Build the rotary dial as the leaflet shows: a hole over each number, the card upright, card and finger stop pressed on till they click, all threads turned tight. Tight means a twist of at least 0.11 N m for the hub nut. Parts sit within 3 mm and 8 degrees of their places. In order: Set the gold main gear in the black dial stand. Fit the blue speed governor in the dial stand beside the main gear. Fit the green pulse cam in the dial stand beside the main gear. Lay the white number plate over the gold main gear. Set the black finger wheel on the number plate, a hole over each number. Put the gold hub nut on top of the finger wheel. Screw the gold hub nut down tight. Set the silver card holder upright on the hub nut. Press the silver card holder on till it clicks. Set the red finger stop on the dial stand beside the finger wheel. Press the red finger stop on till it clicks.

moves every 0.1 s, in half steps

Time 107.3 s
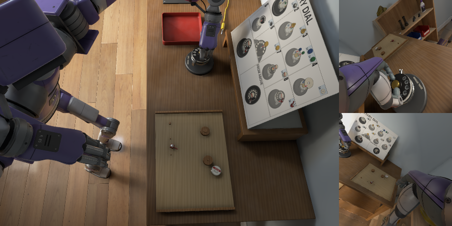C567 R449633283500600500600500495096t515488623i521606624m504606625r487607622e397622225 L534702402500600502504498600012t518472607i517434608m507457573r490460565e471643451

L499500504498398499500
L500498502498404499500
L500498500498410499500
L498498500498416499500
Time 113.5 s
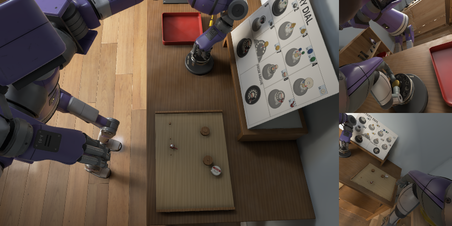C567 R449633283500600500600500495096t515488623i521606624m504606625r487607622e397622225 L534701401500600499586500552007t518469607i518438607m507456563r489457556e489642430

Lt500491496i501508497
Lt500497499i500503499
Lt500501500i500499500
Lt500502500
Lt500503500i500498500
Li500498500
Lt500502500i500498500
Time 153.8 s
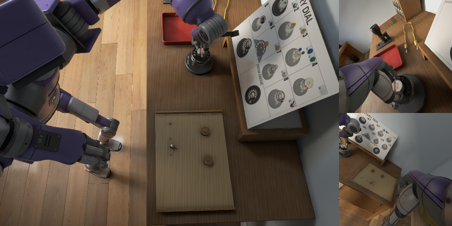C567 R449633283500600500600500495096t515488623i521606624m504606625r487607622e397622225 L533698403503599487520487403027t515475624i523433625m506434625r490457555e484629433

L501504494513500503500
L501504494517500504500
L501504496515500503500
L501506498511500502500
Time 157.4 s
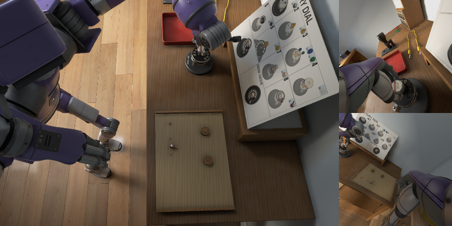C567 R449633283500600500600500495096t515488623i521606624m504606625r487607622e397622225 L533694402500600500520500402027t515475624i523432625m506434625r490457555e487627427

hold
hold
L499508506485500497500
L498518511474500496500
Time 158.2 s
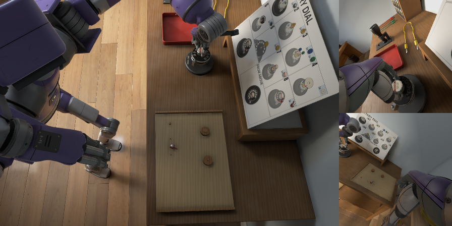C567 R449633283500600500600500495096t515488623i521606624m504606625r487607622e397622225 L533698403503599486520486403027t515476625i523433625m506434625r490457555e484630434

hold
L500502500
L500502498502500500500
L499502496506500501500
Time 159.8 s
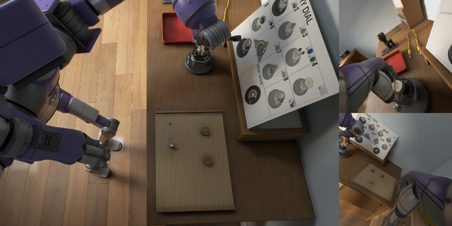C567 R449633283500600500600500495096t515488623i521606624m504606625r487607622e397622225 L533694403500600500520500402027t515475625i523432625m506434625r490457555e487627428

hold
hold
L503506493515500503500
L503512487526500504500
L504514489519500504500
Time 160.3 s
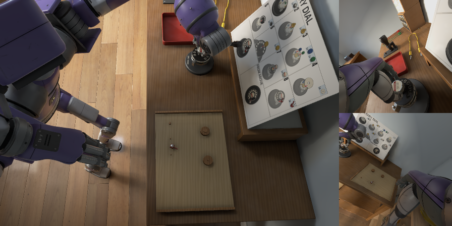C567 R449633283500600500600500495096t515488623i521606624m504606625r487607622e397622225 L533695402498600509520510403027t515475625i523432625m506434625r490457555e490627422

L503512495509500502500
L500510500
L500506500
L500504502
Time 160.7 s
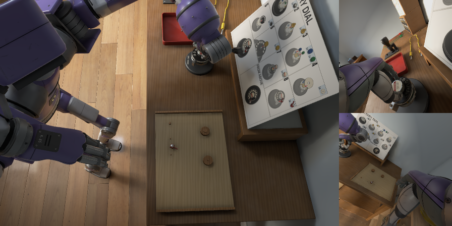C567 R449633283500600500600500495096t515488623i521606624m504606625r487607622e397622225 L534697401497599513520514403027t515475625i523432625m506434625r490457555e491628420

L499502504
L497500505
L499500504496500499500
L499500506487500497500
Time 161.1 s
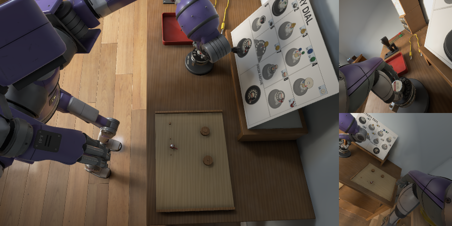C567 R449633283500600500600500495096t515488623i521606624m504606625r487607622e397622225 L533697402497599512520512403027t515475625i523432625m506434625r490457555e491628421

L499500506483500496500
L499502504485500495500
L499504502489500498500
L500502500494500499500
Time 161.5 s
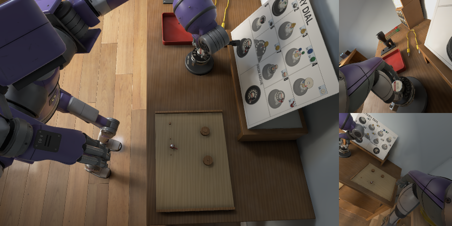C567 R449633283500600500600500495096t515488623i521606624m504606625r487607622e397622225 L533698402500600501520501402027t515475625i523432625m506434625r490457555e488629427

hold
L500500500
hold
Lt501487497i500505499m500506498
Lt500496499i500502499m500502499
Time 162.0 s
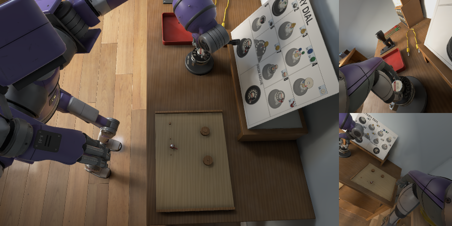C567 R449633283500600500600500495096t515488623i521606624m504606625r487607622e397622225 L533698402500600500520500402027t515475625i523432625m506434625r490457555e488629427

Lt500501500i500499500m500499500
Lt500501500i499498500m500499500
Lt500502500i499498500m500498500
Lt500502500i500497500m500498500
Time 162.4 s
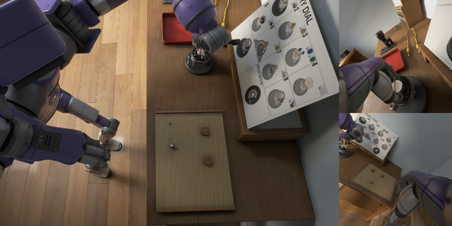C567 R449633283500600500600500495096t515488623i521606624m504606625r487607622e397622225 L533698402500600500520500402031t515478625i523430625m506432625r490457555e488629427

Lt500506500i500495500m500493500r500501502
Lt500505500r500501505
Lt500503500i500497500r500503506
Lr500502506
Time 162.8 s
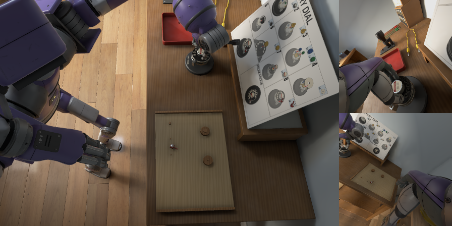C567 R449633283500600500600500495096t515488623i521606624m504606625r487607622e397622225 L533698402500600500520500402042t515482625i523425625m506425625r490459560e488629427

L500498500r500501505
L500488500t500499500r500500504
L500474500
L500464500
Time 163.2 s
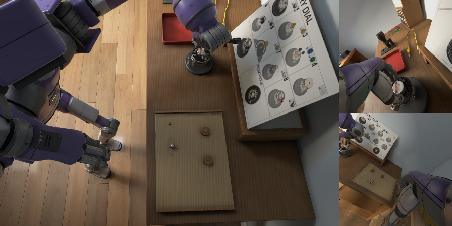C567 R449633283500600500600500495096t515488623i521606624m504606625r487607622e397622225 L533696402500600500520500402042t515482625i523425625m506425625r490460565e488628427

L500462500r500500501e496482499
L500478500e497484497
hold
hold
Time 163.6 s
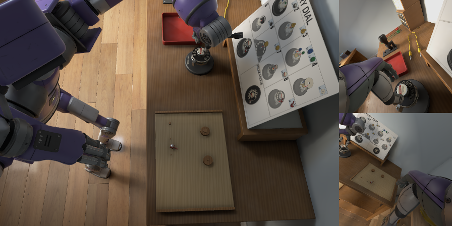C567 R449633283500600500600500495096t515488623i521606624m504606625r487607622e397622225 L533690402500600500520500402041t515482625i523425625m506425625r490460566e487625427

hold
Li501499500
Lt516493500i501488501m500495502r500500501
Lt540474493i502467496m500479503r500501516
Lt552453478i503445482m499452498r497475547
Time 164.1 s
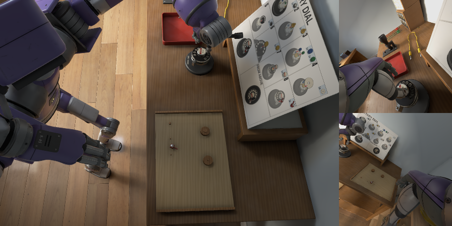C567 R449633283500600500600500495096t515488623i521606624m504606625r487607622e397622225 L533690402500600500520500402044t532475625i524412626m506418627r490461570e487625427

Lt538438461i502450476m498439485r493424547
Lt503436454i501464476m498451480r493402519
Lt486456468i500485487m499474484r496422489
Lt490481485i500495496m500489491
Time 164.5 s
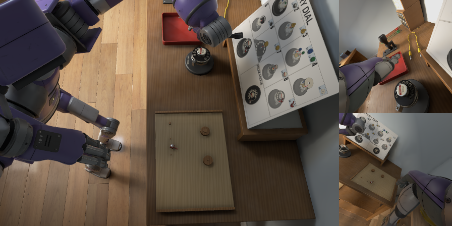C567 R449633283500600500600500495096t515488623i521606624m504606625r487607622e397622225 L533690402500600500520500402028t560399576i527358599m505354610r483364606e487625427

Lt495499502i496511510m500501500r500490492
Lt498514510i491539526m499542517r500517510
Lt488528514i491571527m500589502r503570513
Lt477540507i495579514m502594466r507596480
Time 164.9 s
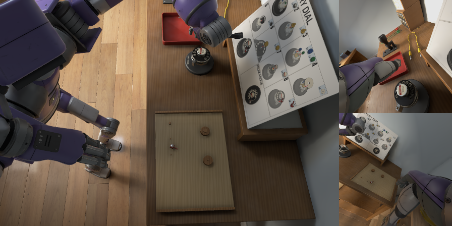C567 R449633283500600500600500495096t515488623i521606624m504606625r487607622e397622225 L533690402500600500520500402000t555410586i518394624m504397625r483384616e487625427

Lt469544496i498553502m502560454r507576454
Li500524497r504533452
Li500506499
Li500503499m500501496r500500492
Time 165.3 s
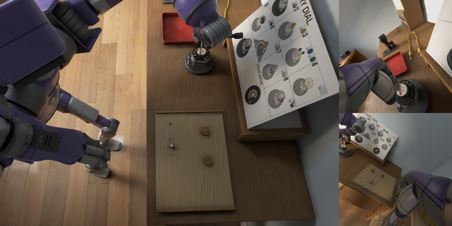C567 R449633283500600500600500495096t515488623i521606624m504606625r487607622e397622225 L533690402500600500520500402000t524453582i516447626m506457579r490460568e487625427

L500502500t496503498i501505498m500500495
L498514500
L496526501i501504499
L496526501
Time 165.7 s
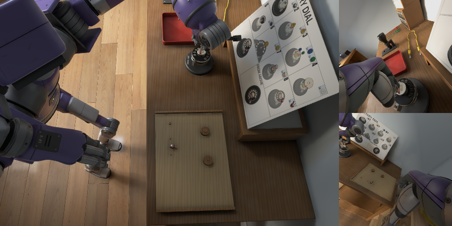C567 R449633283500600500600500495096t515488623i521606624m504606625r487607622e397622225 L533694402500600500520500402000t521455580i518452624m506456575r490460567e487626427

L498516500i500503499
L500510500i499500500
L500512500i500501500
L502516500
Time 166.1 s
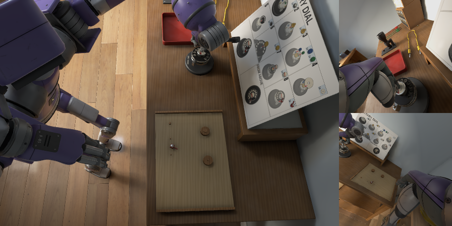C567 R449633283500600500600500495096t515488623i521606624m504606625r487607622e397622225 L533695402501600500520500402000t521455580i518455623m506456575r490460567e487627428

L502522500i500499501
L502526500i499496501
L500528500
L502532500i499497501
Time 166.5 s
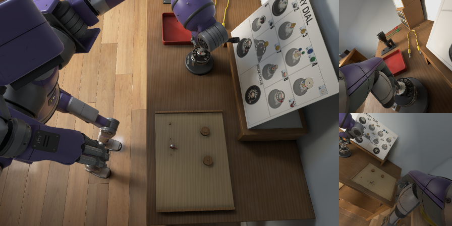C567 R449633283500600500600500495096t515488623i521606624m504606625r487607622e397622225 L533696403502600501520500402000t521457580i518456623m506456575r490460567e487628428

L502536500
Li499496502
L506504501500500500500i499494502
hold
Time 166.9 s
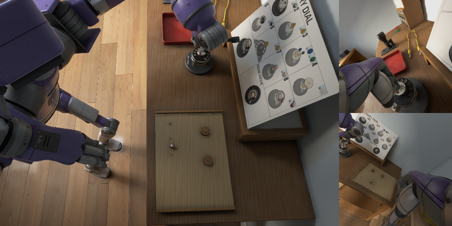C567 R449633283500600500600500495096t515488623i521606624m504606625r487607622e397622225 L533695403502600501520500402000t521456580i517454624m506456575r490460567e487628428

Li499493502
Li499497501
Li499496501
L500506500i499495502
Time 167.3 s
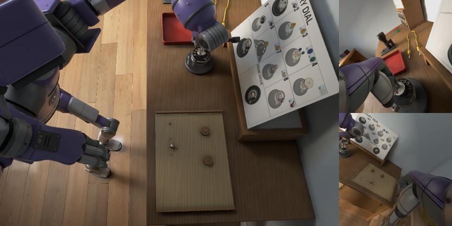C567 R449633283500600500600500495096t515488623i521606624m504606625r487607622e397622225 L533695403502600501520501402000t521456580i517453624m506456575r490460567e487628428

L500504500i499496502
L500502502i499495502
Li499497501
L498490500499500502500
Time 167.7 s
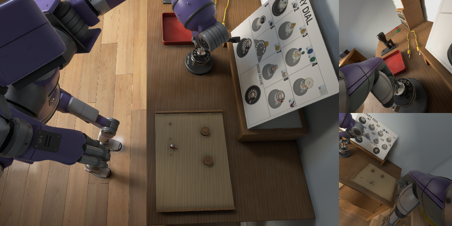C567 R449633283500600500600500495096t515488623i521606624m504606625r487607622e397622225 L533695403502600501520500402000t521456580i517451625m506456575r490460567e487628428

L498470500499500504500i499496501
L498466500499500504500i500500499
L498482500i500502499
Li501503499
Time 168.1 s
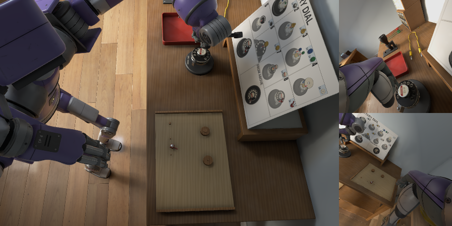C567 R449633283500600500600500495096t515488623i521606624m504606625r487607622e397622225 L533690403500600500520500402000t521456580i517451624m506456575r490460567e487626428

Li500500501
Li500501500
Lt500500502i499497501
Lt499502518i498484504
Lt497519538i498463503
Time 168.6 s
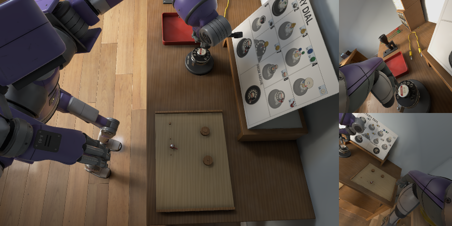C567 R449633283500600500600500495096t515488623i521606624m504606625r487607622e397622225 L533690403499600500520500402000t521455584i516447626m506456575r490460567e487626428

Lt495542541i498453500
Lt496552525i500458495
Lt497538508
Lt499520499
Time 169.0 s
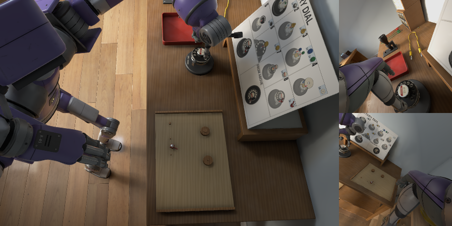C567 R449633283500600500600500495096t515488623i521606624m504606625r487607622e397622225 L533690403499600500520500402060t516504625i515401626m506456575r490460567e487626428

Lt499508498
hold
Lt500496501i500502500
L501504498t500489501i500508500
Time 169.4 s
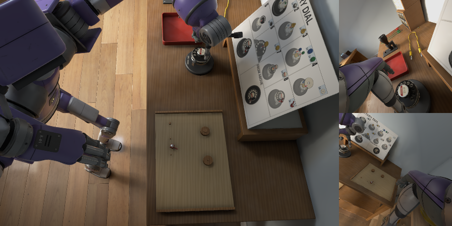C567 R449633283500600500600500495096t515488623i521606624m504606625r487607622e397622225 L533690403499600500520500402068t515511623i515400625m506456575r490460567e487626428

L503506497t500484501i500510500
L503508497t500487500
L501512498t500489500i500508499
L501516498t500488500i500511500
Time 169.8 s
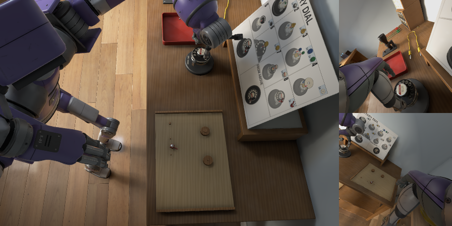C567 R449633283500600500600500495096t515488623i521606624m504606625r487607622e397622225 L533692402499600500520500402046t515494624i515411625m506456575r490460567e487627427

L502518500t500487500i500512500
L502518500t500489500i500512500
L500516500t500497500i500504500m500500499r500500499
L500514500t500502500i500501500
